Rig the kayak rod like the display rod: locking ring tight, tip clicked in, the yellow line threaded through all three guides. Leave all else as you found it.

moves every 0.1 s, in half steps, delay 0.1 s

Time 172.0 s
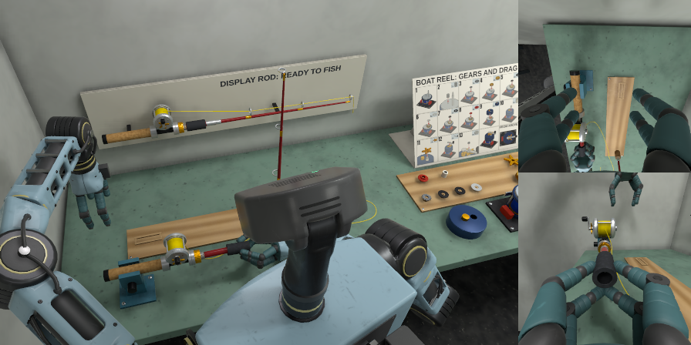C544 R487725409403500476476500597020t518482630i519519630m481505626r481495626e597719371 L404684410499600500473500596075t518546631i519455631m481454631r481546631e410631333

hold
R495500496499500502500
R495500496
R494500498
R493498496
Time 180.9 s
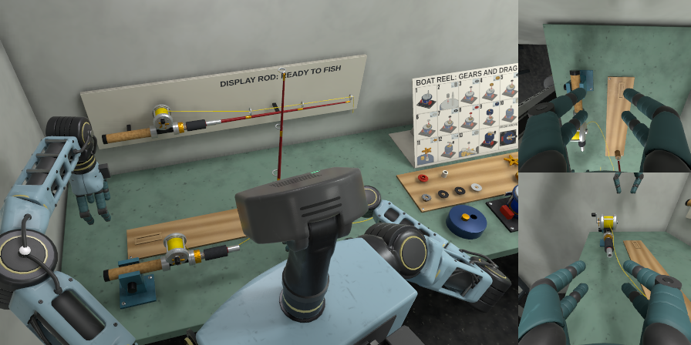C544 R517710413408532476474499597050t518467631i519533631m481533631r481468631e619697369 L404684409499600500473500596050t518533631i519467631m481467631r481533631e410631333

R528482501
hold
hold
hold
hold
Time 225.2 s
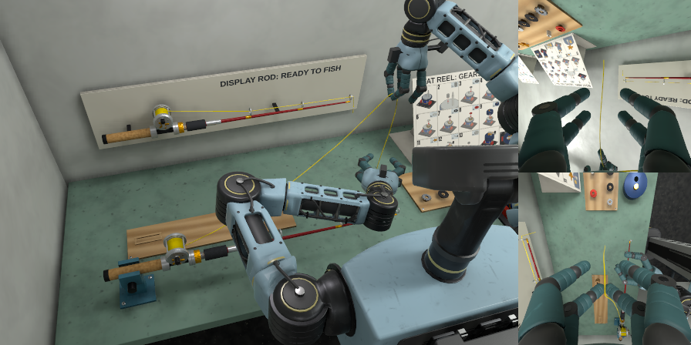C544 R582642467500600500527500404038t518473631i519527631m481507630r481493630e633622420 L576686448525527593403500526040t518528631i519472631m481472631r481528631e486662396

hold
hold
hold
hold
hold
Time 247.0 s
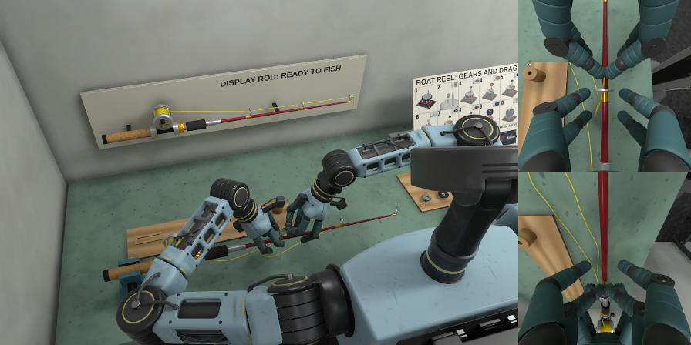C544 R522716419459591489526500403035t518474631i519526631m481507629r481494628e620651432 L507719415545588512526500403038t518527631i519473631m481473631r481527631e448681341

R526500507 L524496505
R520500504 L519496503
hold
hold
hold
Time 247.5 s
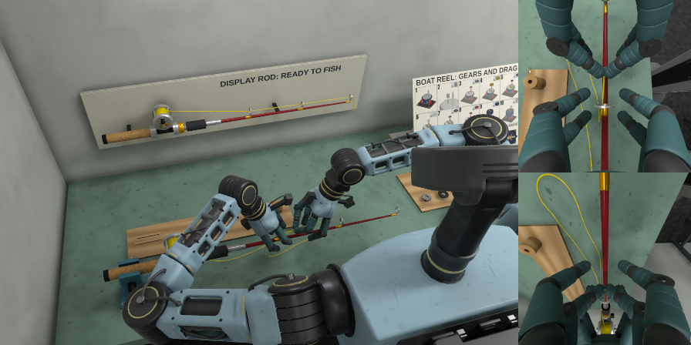C544 R526716420459591489526500403035t518474631i519526631m481507629r481494628e624651432 L511718416545588512526500403038t518527631i519473631m481473631r481527631e449683343

hold
Lt500485500i500511501
Lt500478498i500516498
Lt500478498i500516497
Lt500485497i500517495
Li500515495
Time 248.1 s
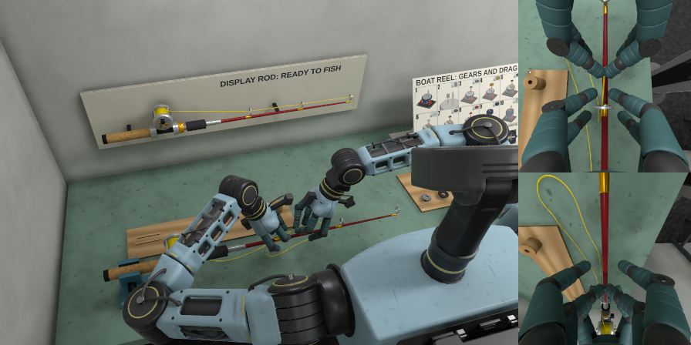C544 R526716420459591489526500403035t518474631i519526631m481507629r481494628e624651432 L511718416545588512526500403003t518506629i519487630m481473631r481527631e449683343

hold
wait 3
R504498498
R506498500
hold
hold
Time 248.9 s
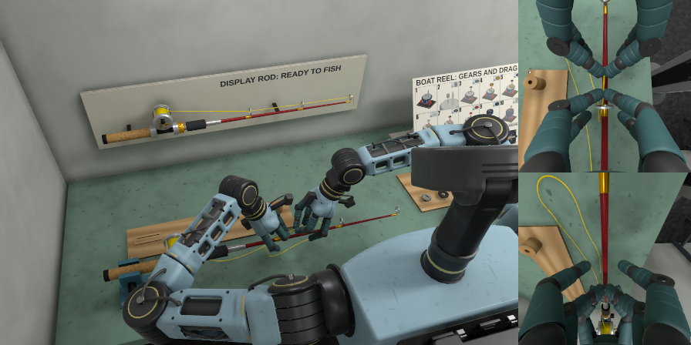C544 R526716420459591489526500403035t518474631i519526631m481507629r481494628e624651432 L511718416545588512526500403000t519505629i519492629m481473631r481527631e449683343

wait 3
Rm500523503r500477503
Rm500526502r500473502
Rm500527502r500473502
Rm500509500r500491500
R511500499m500499500r500501500
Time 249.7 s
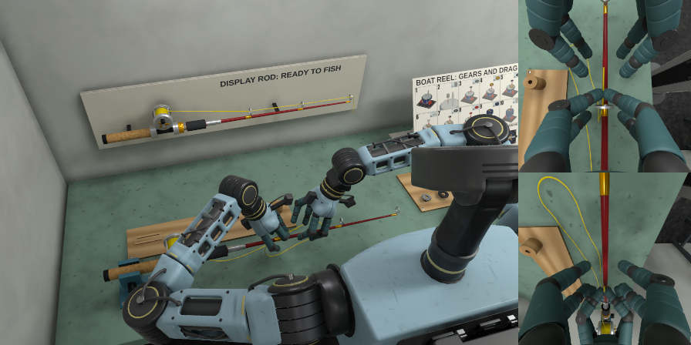C544 R526716420459591489526500403035t518474631i519526631m481531631r481469631e624651432 L511718416545588512526500403000t519505629i519492629m481473631r481527631e449683343

R523500501m500495500r500505500e514494499
R544502507m500496500r500504500 L508498499
R563500512 L518498500
R582502515 L534496503
R594502520501498498500 L550498509
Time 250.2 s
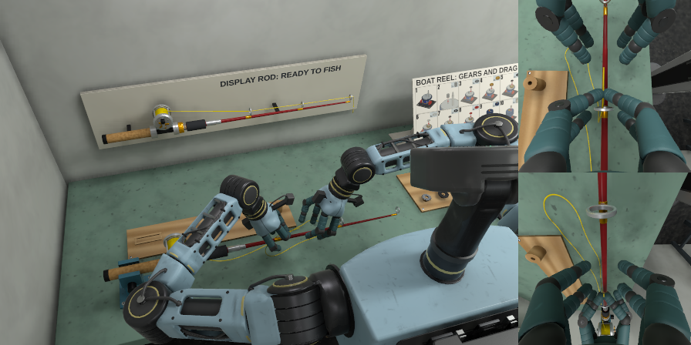C544 R535716422459590489525500403035t518474631i519526631m481526631r481474631e633650432 L513718416545588512526500403000t519505629i519492629m481473631r481527631e450684345

R599502523e592502485 L565498514
R600502525e595502479 L575500517500500500500
R598502524500500500500e592504474 L576502519
R591502523 L572502518
R575502517 L559502514
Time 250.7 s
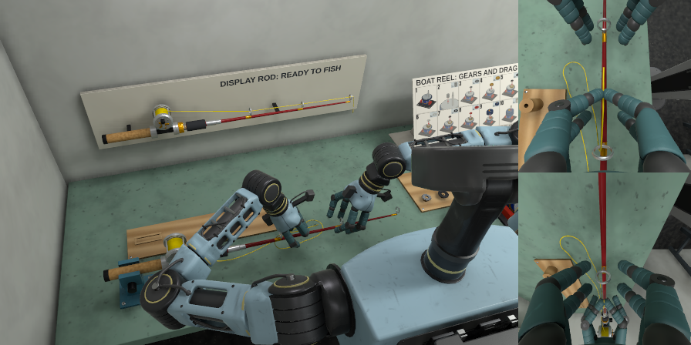C544 R555717427459590489526500403035t518474631i519526631m481526631r481474631e652651427 L526718420545588512526500403000t519505629i519492629m481473631r481527631e455690356

R555502513 L542500510
R532500506 L524500505
hold
hold
hold
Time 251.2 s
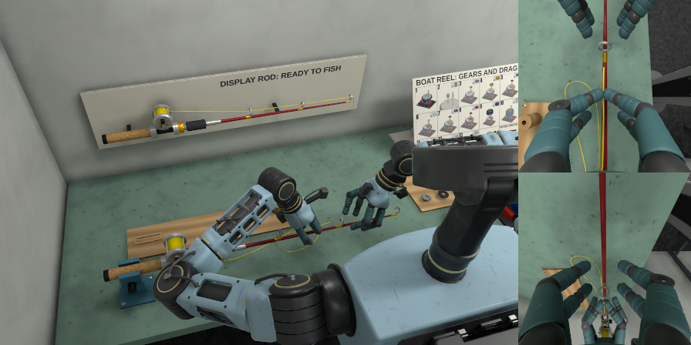C544 R562717429459591489526500403035t518474631i519526631m481526631r481474631e659652425 L532719421545588512526500403000t519505629i519492629m481473631r481527631e458692360

hold
hold
L500500497
L498500496
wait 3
R500500497 L507500501
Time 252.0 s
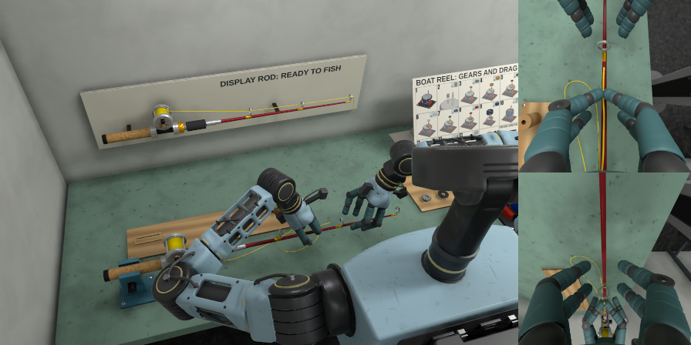C544 R562717429459591489526500403035t518474631i519526631m481526631r481474631e659652425 L532719421545588512526500403000t519505629i519492629m481473631r481527631e458692360

R498500499 L516502503
R497500497 L529502506
R497500497 L537504509
R495500496 L542502510
R495502496 L542500510
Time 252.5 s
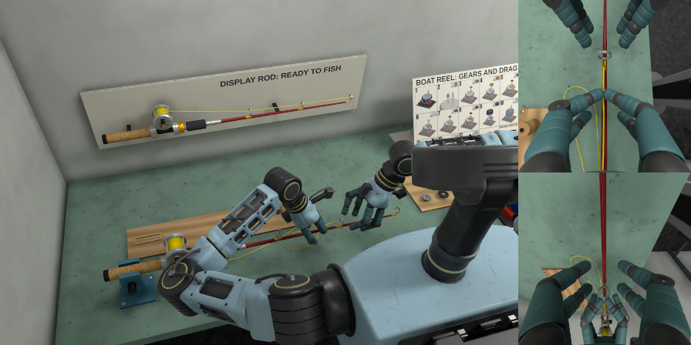C544 R561717429459591489526500403035t518474631i519526631m481526631r481474631e658652425 L537720423545588512526500403000t519505629i519492629m481473631r481527631e461693364

R493502496 L540498508
L539496507
R495500496 L533496505
R497500497 L526496504
hold
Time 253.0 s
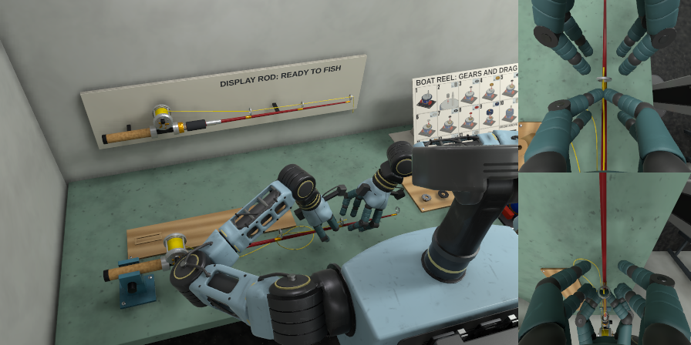C544 R560717429459591489526500403035t518474631i519526631m481526631r481474631e657652426 L544719425545588512526500403000t519505629i519492629m481473631r481527631e466695369

hold
L503500497
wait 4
R500500497
hold
hold
R500498497m500489501r500511501
Rm500484497r500516497
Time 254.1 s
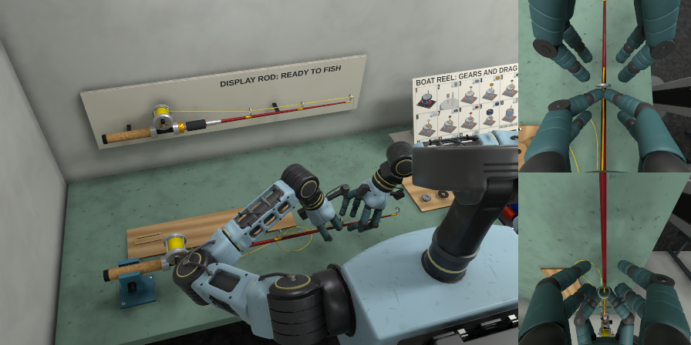C544 R560718429459591489526500403035t518474631i519526631m481525631r481475631e657653426 L545719425545588512526500403000t519505629i519492629m481473631r481527631e466695370

Rm500483497r500516497
Rm500483495r500517495
Rm500486496r500514496
hold
hold
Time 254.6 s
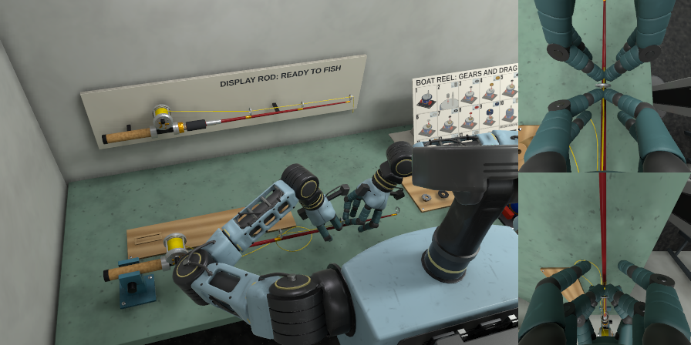C544 R560718429459591489526500403035t518474631i519526631m481506629r481493629e657652426 L545719425545588512526500403000t519505629i519492629m481473631r481527631e466695370

hold
hold
hold
R501500498
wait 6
R501498498
hold
hold
hold
hold
hold
Lt500518502i500485502
Lt500522502
hold
Li500489501
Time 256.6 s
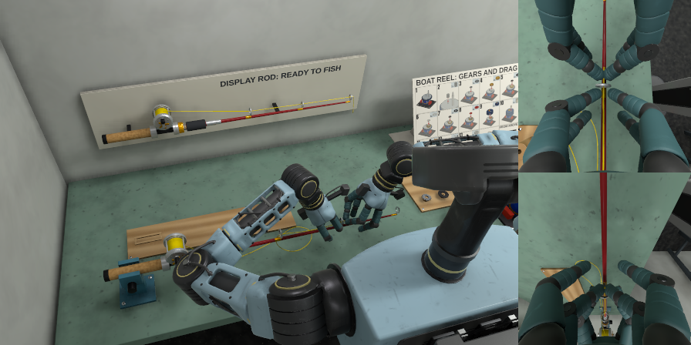C544 R560717429459591489526500403035t518474631i519526631m481506629r481493629e657653426 L545719425545588512526500403023t519521631i519482630m481473631r481527631e466695370

hold
Li500495500
hold
hold
hold
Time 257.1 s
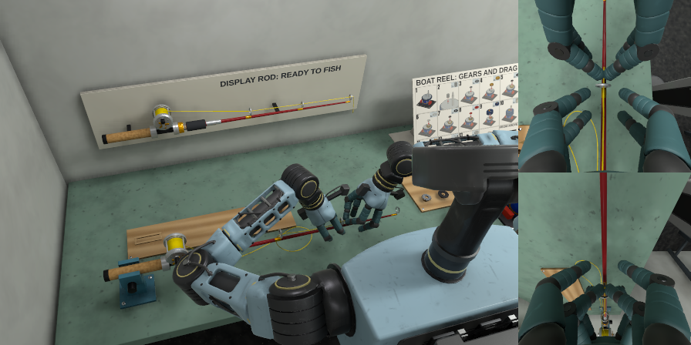C544 R560717429459591489526500403035t518474631i519526631m481506629r481493629e657653426 L545719425545588512526500403037t519527631i519473631m481473631r481527631e466695370

R507500498 L507498501
R516500500 L513496503
R526498504 L524496505
R532498506 L530496508
R532498506 L530496508
R526498504 L524496505
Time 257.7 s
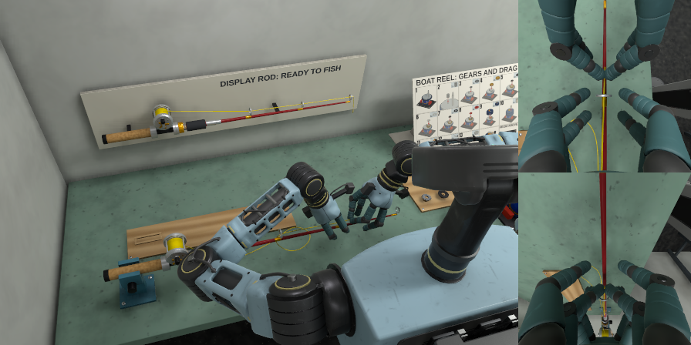C544 R565717430459591489526500403035t518474631i519526631m481506629r481493629e661653423 L550719426545588512526500403037t519527631i519473631m481473631r481527631e470695373

R516498500 L516496503
hold
hold
L500500497
hold
hold
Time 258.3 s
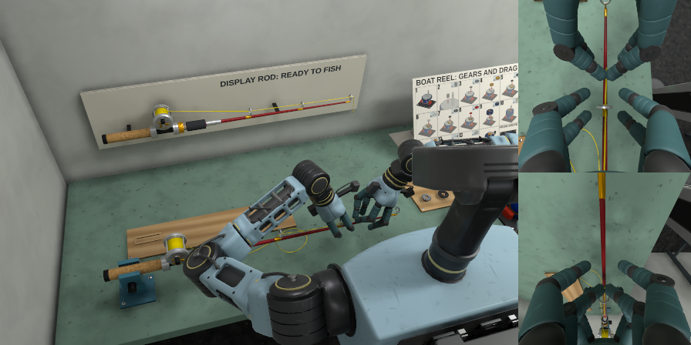C544 R567717431459591489526500403035t518474631i519526631m481506629r481493629e663654422 L552718427545588512526500403037t519527631i519473631m481473631r481527631e471695375

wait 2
Lt500495500i500504500
Lt500478498i500512500
Lt500477497i500516498
Lt500481497i500516497
Li500516496
Lt500496499i500514496
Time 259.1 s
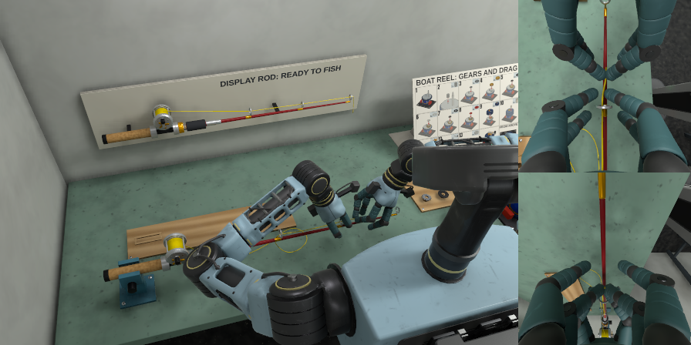C544 R567717431459591489526500403035t518474631i519526631m481506629r481493629e663654422 L552718427545588512526500403000t519504629i519488629m481473631r481527631e471695375

hold
hold
hold
hold
hold
R501500498
hold
hold
hold
hold
hold
hold
R501498498
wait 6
Rm500523502r500477502
Rm500527502r500474502
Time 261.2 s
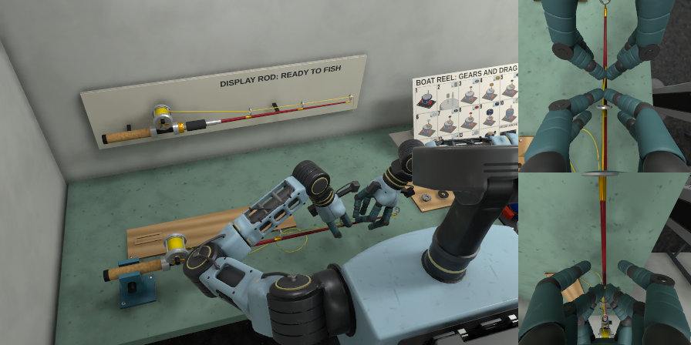C544 R567717431459591489526500403035t518474631i519526631m481506629r481493629e663654422 L552718427545588512526500403000t519505630i519492630m481473631r481527631e471695375

Rm500529502r500472502
R501500498m500510501r500490501
R508498499m500499500r500501500
R519496503m500494500r500506500e514496491
R539494507m500495500e528498480 L507498498
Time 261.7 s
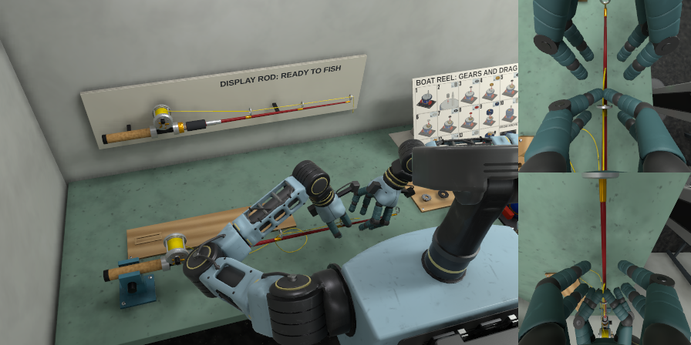C544 R568717431459591489526500403035t518474631i519526631m481530631r481471631e665654422 L552718427545588512526500403000t519504630i519492630m481473631r481527631e471695375

R559494514e544500467 L514496499
R576496519 L529496504
R588498521 L544496507
R594500523 L559498511
R597500523 L569500515
